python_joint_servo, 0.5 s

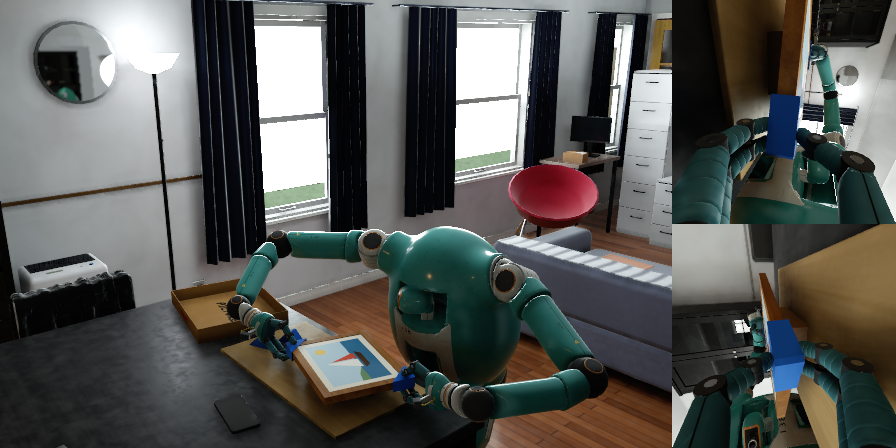R joints 67 84 -71 93 -2 60 -109, 467 -207 979, 2 97 -22, 0 -22 -97, 23, tips 0 -19 144, 12 21 146, -12 21 146. L joints 44 64 -28 98 -36 73 -83, 412 144 977, -22 -95 -22, -5 -21 98, 23, tips 0 20 145, 12 -20 146, -12 -20 146. Torso joints 451. Base. Camera 1546 937 1772, -72 -64 -27, -67 75 -2
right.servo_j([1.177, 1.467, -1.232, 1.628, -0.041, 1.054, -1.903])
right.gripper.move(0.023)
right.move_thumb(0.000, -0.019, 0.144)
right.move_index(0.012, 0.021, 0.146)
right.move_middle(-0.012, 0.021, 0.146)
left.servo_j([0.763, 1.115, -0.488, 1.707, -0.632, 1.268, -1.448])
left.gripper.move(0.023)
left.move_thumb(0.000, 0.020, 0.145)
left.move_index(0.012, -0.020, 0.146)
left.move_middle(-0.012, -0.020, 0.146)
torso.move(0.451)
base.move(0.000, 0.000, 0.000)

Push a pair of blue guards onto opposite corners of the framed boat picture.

right.servo_j([1.183, 1.449, -1.232, 1.597, -0.048, 1.082, -1.899])
right.gripper.move(0.008)
right.move_thumb(0.000, 0.002, 0.135)
right.move_index(0.012, 0.003, 0.140)
right.move_middle(-0.012, 0.003, 0.140)
left.servo_j([0.735, 1.130, -0.474, 1.733, -0.627, 1.254, -1.451])
left.gripper.move(0.008)
left.move_thumb(0.000, -0.002, 0.135)
left.move_index(0.012, -0.001, 0.140)
left.move_middle(-0.012, -0.001, 0.140)
